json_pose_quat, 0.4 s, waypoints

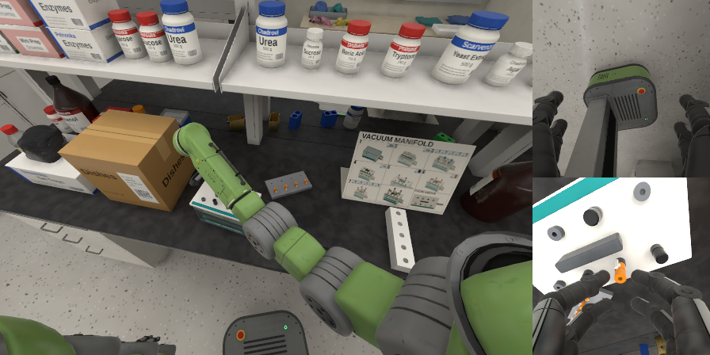R 587 78 1083, 18 -20 -96, 75 66 1, 23, tips 19 -20 147, 18 19 146, -18 19 147, -18 -19 147. L 98 436 694, -7 -28 -96, 97 -26 0, 126, tips 18 74 147, 18 -74 147, -18 -74 147, -18 74 147. Base. Head -8 51. Camera 108 -8 1685, 62 -9 -78, -14 -99 0
{"right": {"position": [0.587, 0.078, 1.083], "rotation": [0.124, 0.408, 0.903, -0.052], "gripper": 0.023, "thumb": [0.019, -0.020, 0.147], "index": [0.018, 0.019, 0.146], "middle": [-0.018, 0.019, 0.147], "ring": [-0.018, -0.019, 0.147]}, "left": {"position": [0.098, 0.436, 0.694], "rotation": [0.091, 0.784, 0.602, -0.117], "gripper": 0.126, "thumb": [0.018, 0.074, 0.147], "index": [0.018, -0.074, 0.147], "middle": [-0.018, -0.074, 0.147], "ring": [-0.018, 0.074, 0.147]}, "base": [0.000, 0.000, 0.000], "head": [-0.141, 0.898]}

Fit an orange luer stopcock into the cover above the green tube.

{"right": {"position": [0.587, 0.078, 1.109]}}
